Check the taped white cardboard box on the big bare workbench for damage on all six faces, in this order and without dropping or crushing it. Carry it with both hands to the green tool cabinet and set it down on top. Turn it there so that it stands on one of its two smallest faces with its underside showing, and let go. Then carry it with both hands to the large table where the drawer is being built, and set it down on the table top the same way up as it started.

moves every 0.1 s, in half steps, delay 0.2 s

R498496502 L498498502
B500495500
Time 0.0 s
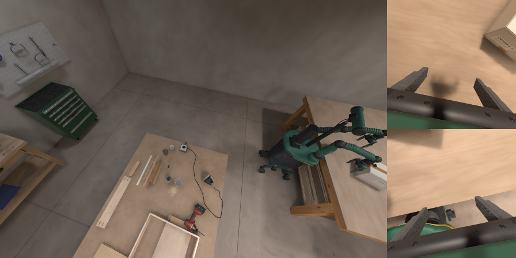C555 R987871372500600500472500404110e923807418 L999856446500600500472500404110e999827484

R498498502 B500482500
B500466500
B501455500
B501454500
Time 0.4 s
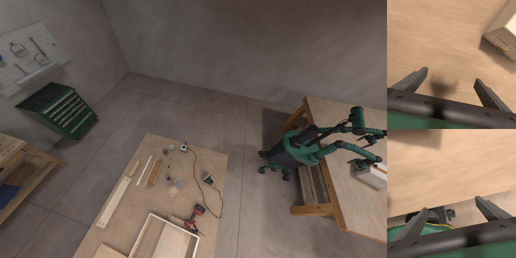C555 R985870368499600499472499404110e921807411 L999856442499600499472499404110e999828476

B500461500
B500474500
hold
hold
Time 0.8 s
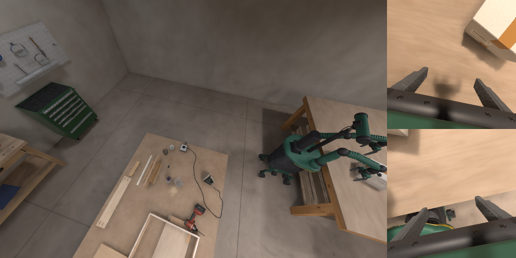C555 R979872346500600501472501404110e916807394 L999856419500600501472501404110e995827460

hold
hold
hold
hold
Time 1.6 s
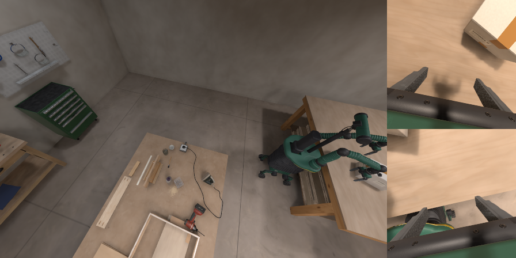C555 R980871348500600500472500404110e917807394 L999856422500600500472500404110e995827460

R528500496512504491500 L525504503485494499500
R545504492520508488500 L541508501477492499500
R557506490523510483500 L555512499469490498500
R565506488526510480500 L561514497465488497500
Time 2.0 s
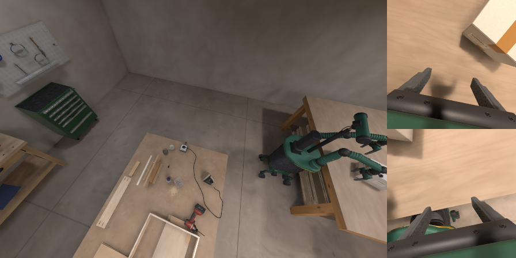C555 R986871347505599509469510405080e922807391 L999857422500600491475491404080e996827464

R567506488526510478500 L561512497465488497500
R567506486526512478500 L561512497465488497500
R567506486526512478500 L562512495465488497500
R568506485526512478500 L564514493464488495500
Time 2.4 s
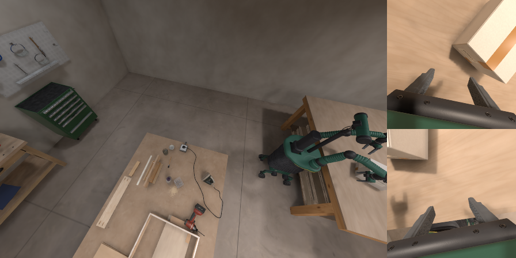C555 R999873345520594527465533412080e934808385 L999861421503594466483467407080e999827472

R568506485528512478500 L564516493466488495500
R568508485528512478500 L563514491465488497500
R568508483526512478500 L563514491465488497500
R568508483526510480500 L563518489465488497500
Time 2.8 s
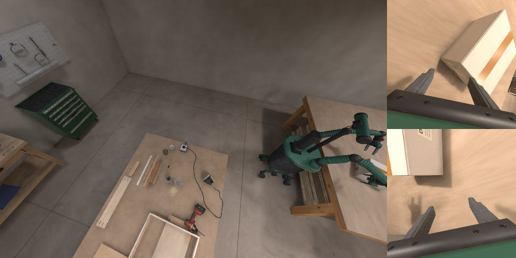C555 R999876341536583543464555425080e945813375 L999864419509583445490445417080e999829479

R568506483528510480500 L561518489465488497500
R568508483528512478500 L559518488465488497500
R566508484528512478500 L559520488467488497500
R562508485526512478500 L557520488466486495500
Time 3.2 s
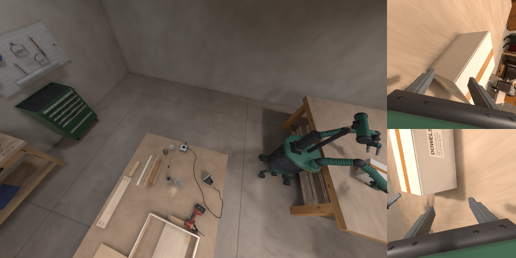C555 R999878337550566556468574440080e954820365 L999869416515566427496426433080e999834484

R562508485526512478500 L556522486464486495500
R560510485528514478500 L552522487465488497500
R558510486528514480500 L552524485465488497500
R556510484528512480500 L550526485465488497500
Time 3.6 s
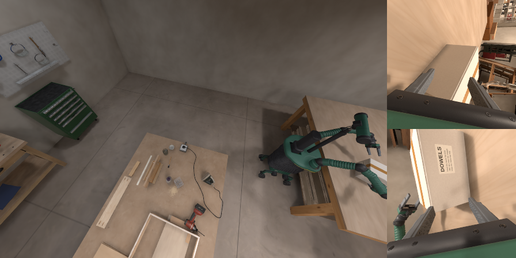C555 R999881333563546562476588459080e960828355 L999874413524546414499412452080e999841489

R554510484528512478500 L546528484465488497500
R550512485528512478500 L543528483465488497500
R546514486526512480500 L539528483465488497500
R540512487525512482500 L535526484467488497500
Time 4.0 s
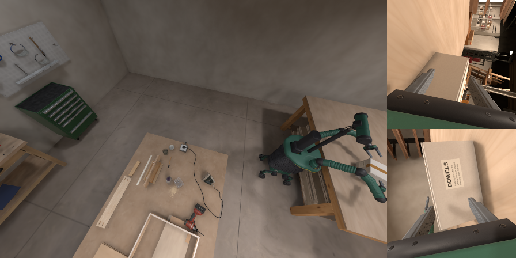C555 R999884330573523564487597480080e964839347 L999881409532523408501403476080e999853492

R534510489523510483500 L528526486471488498500
R525508493517508486500 L518520490477490499500
R516504497512506489500 L513514495485494497500
R506500499507504494500 L506506499491496498500
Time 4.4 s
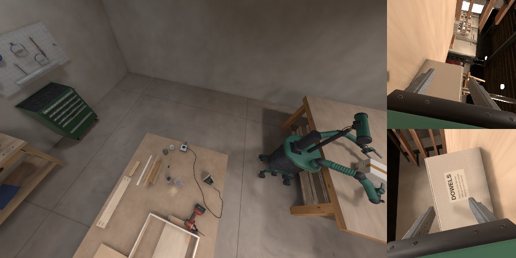C555 R999887327579504561498600497080e967848341 L999887406539504408501400496080e999866494

hold
R497496503 L497496503
hold
hold
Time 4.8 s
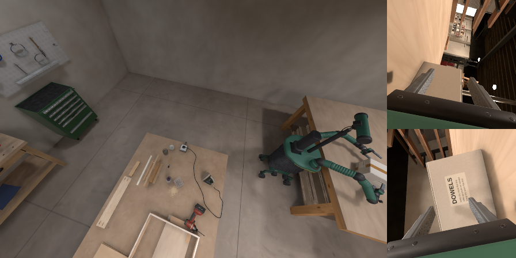C555 R999888327580500560500600500080e967850340 L999888406541500409500400500080e999869494

hold
L496496501
R497494505 L495494503
L495494503
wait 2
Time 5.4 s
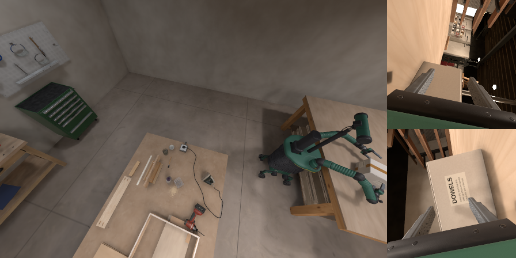C555 R999887327580500560500600500080e967849341 L999888406541500409500400500080e999868494

hold
R508500509 L488502482500504500500
R520506518e520512508 L478506462500506500500
R531512522 L472512445500506500500
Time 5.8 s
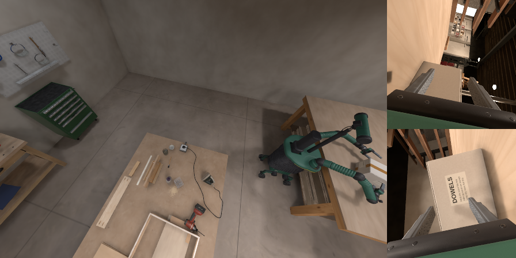C555 R999887328580500560500600500080e968849341 L999888404540500408500400500080e999868493

R536516525500502500500 L468514437500508500500
R532514524 L469514441500508500500
R527508521 L473510451500506500500
R520504516 L478506466500504500500
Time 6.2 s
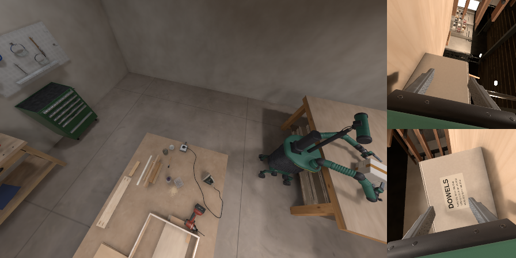C555 R999891332580500559500600500080e972852343 L999891391534500406500400500080e999870488

R513504512 L483504477
R506500507 L490500490500502500500
hold
hold
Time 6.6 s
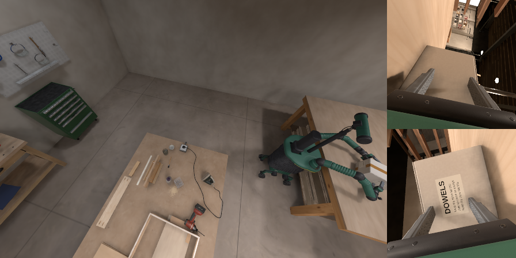C555 R999893334580500559500600500080e974853344 L999893385532500405500400500080e999871485

hold
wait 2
R502498508 L495496497
R504498511 L491496494
R505496513 L488496492
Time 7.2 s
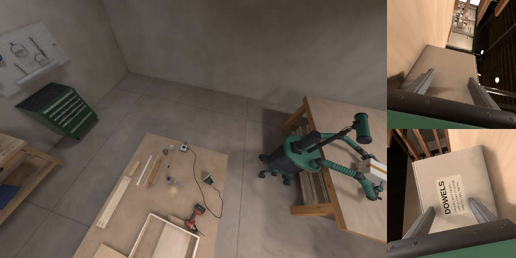C555 R999893335581500559500600500080e974853344 L999893385532500405500400500080e999871485

R505496515 L490496492
R508496517 L487496488
R511496522 L482498483
R516496525 L479498480
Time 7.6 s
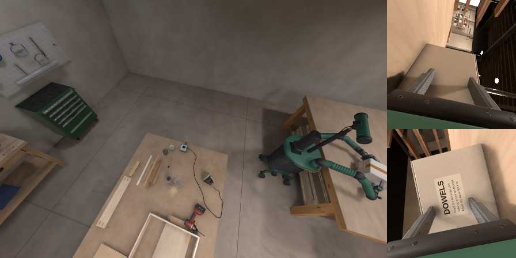C555 R999893336581500559500600500080e974853344 L999893384533500406500400500080e999870486

R516496527 L479496478
L477496476
R516496527
hold
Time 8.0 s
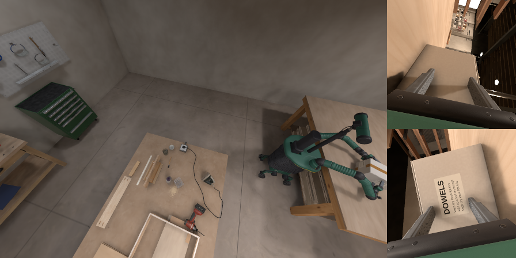C555 R999893336581500559500600500080e974853344 L999893384535500406500400500080e999870486

hold
R516494529 L471496480500512500500
R513494530500496500500 L457496482500518500500
R507494531500492500500 L442496486500524498500
R499494533500488500500 L424496488500532498500
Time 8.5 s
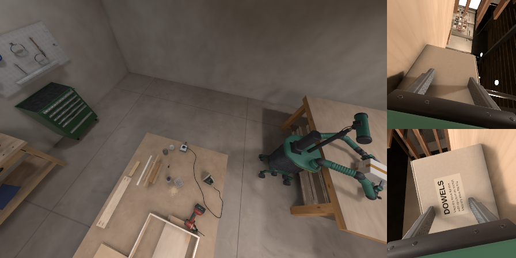C555 R999893336581500559500600500080e974853344 L999893384534500406501400500080e999869487

R493494536500488500500 L411494486500534500500
R493494536500488498500 L407494485500528500500
R496494538500486498500 L408494483
R500494539500486498500 L412492482500512498500
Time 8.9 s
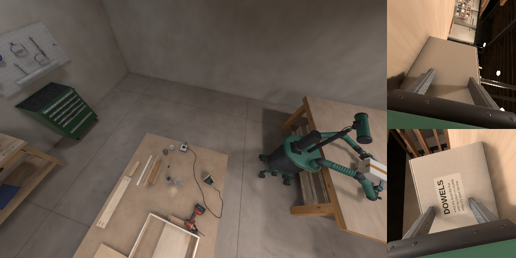C555 R999893336578500563500600500080e973854343 L999893389520500402501400500080e999866493

R501494541500488498500 L415492483500506498500
R501494541500488498500 L415492483500504498500
R501494541500488498500 L418492481500504498500
R502494540500488498500 L424492479500504498500
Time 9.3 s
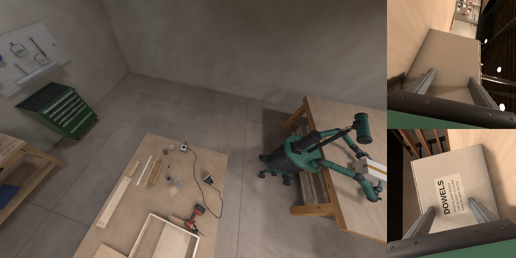C555 R999893336574500568500600500080e973856341 L999893393521500402501400500080e999859505

R504494540500490498500 L431492476500504498500
R506494538500492498500 L441492474
R508494537 L453492471500508498500
R510494537500494498500
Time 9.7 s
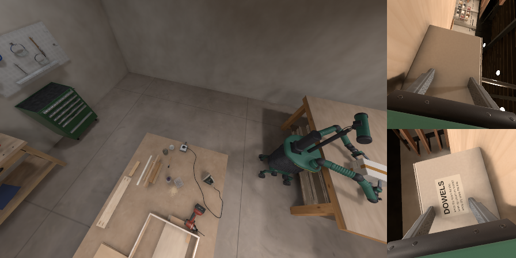C555 R999893337570500571500600500080e973857340 L999893396526500403501400500080e999857513

hold
hold
R506494519 L480492482
R502494502 L488492501
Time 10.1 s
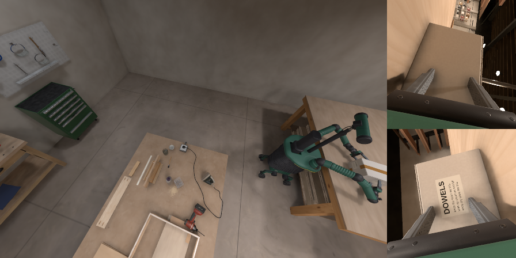C555 R999893337570500572500600500080e973858340 L999893396526500403501400500080e999857514

R497494484500500500500 L514492516500510498500
R487496470500506500500 L538494527500510498500
R484498471500508498500 L542498526500508500500
R488498480500506498500 L532500518500506500500
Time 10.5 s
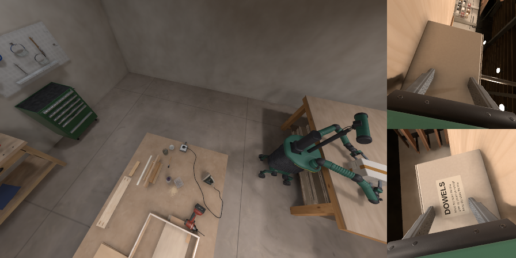C555 R999892334569500572500600500080e972860339 L999892398521500402500400500080e999857511

R492496491 L517498511
hold
hold
hold
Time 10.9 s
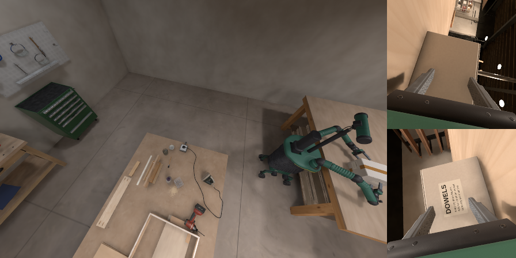C555 R999893330572500570500600500080e971860338 L999893401517500401500400500080e999858509

R507496513 L499496486
R517498523498502500500 L502494471
R520498524 L502496471
R512496518 L500496482
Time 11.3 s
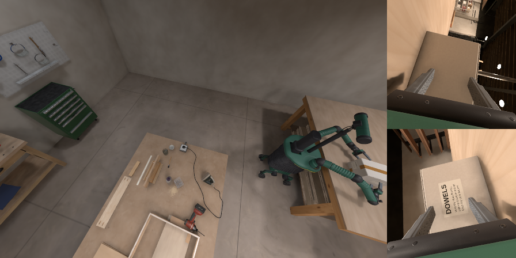C555 R999893332572500569500600500080e972859339 L999893398517500401500400500080e999859507

R504494509 L498496492500498500500
L498496498
hold
hold
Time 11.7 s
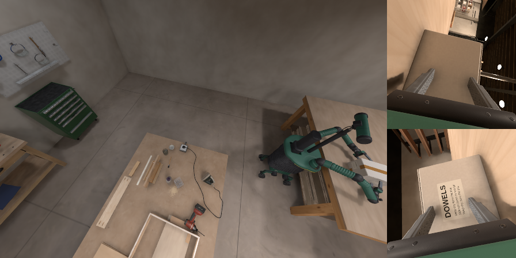C555 R999893334572500569500600499080e972858340 L999893395517500402500400500080e999860505

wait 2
R499496506 L498496498
R502496510 L494496493
R503496514 L494496489
R503498516 L494496489
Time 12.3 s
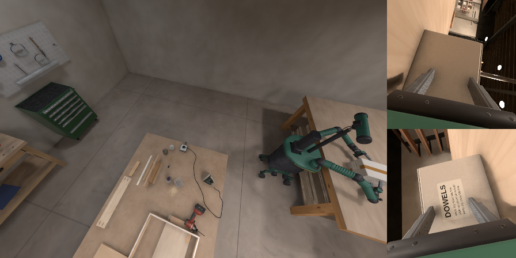C555 R999893335572500569500600499080e972857340 L999892395518500402500400500080e999859505

R504498520 L492496490
R505496525 L491498488
R508496529 L490498482
R511496532 L490498480
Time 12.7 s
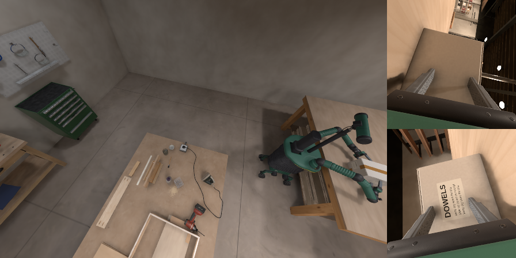C555 R999893336573500568500600500080e972856341 L999892393519500402500400500080e999860505

R511496532 L487496478
hold
hold
R511492534 L487492476
R512482536 L487482476
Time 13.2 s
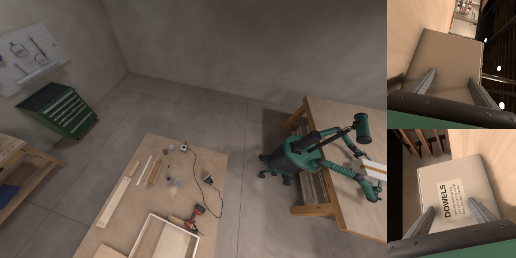C555 R999893336574500568500600500080e972856341 L999892393519500402500400500080e999860505

R512466536 L484466475
R511446534 L480446472
R502430536 L466430475
R490420541 L454418477
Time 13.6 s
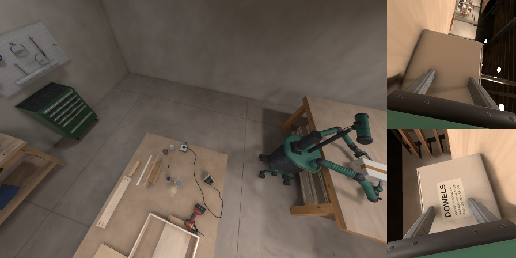C555 R999889336573500568499600500079e971853342 L999889393520500402501400500079e999857505

R479420545 L443420481500504498500
R471426547 L431426484
R463434549 L424434488500504498500
R460442551 L418440489500504498500
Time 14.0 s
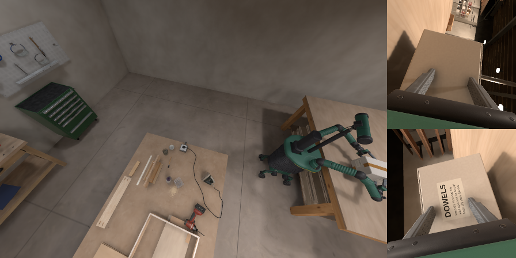C555 R999877338574501568499600500079e966842345 L999876395522500402501400500079e999847510

R456448552 L414446490500504498500
R454452553 L410452491500504498500
R454456551 L412456490500504498500
R458462552500494498500 L418462489
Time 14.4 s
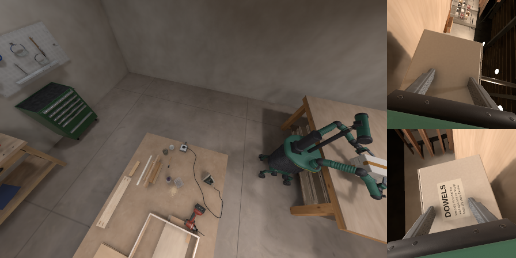C555 R999868341574501567499600500079e958831350 L999868399525500403501400500079e999837517

R467468548 L427468485500506498500
R477474546 L439474482
R488480541 L455480479500506498500
L468482474
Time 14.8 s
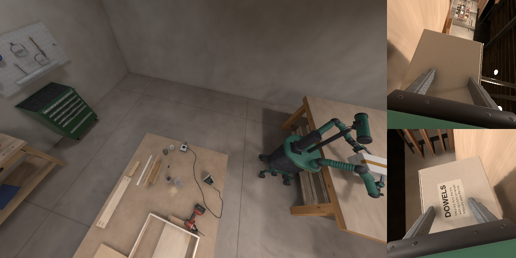C555 R999864343574501567499600500079e953825354 L999864402526500404501400500079e997832522

hold
hold
hold
hold
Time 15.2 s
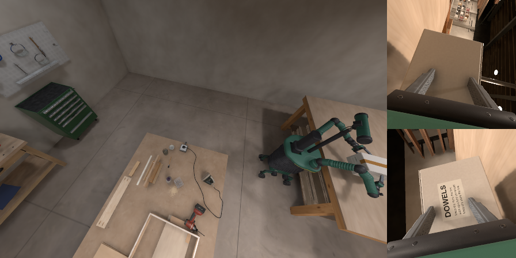C555 R999864344574501567499600500079e952825354 L999864402527501404501400500079e996831522

R511486553 L479484490
R517486572 L486486509
R524484595 L494486530
R530484610 L499484545
R531484618 L503484553
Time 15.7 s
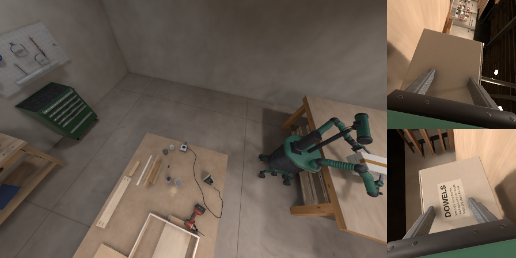C555 R999864348574500567499600500079e952823357 L999864407526501404501400500079e993831524

R529486617 L503486551
R525486609 L501486543
R523486599 L499486533
R518486586 L496486519
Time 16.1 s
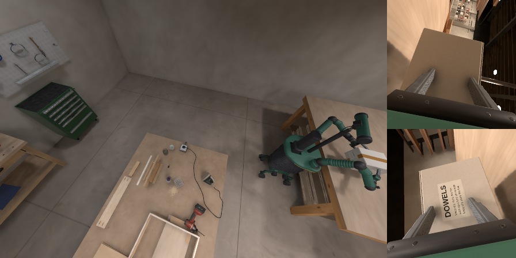C555 R999864365574501567499600500079e951819365 L999864424526500404501400500079e989830529

R513488571 L493486504
R507488554500494498500 L485486487
hold
hold
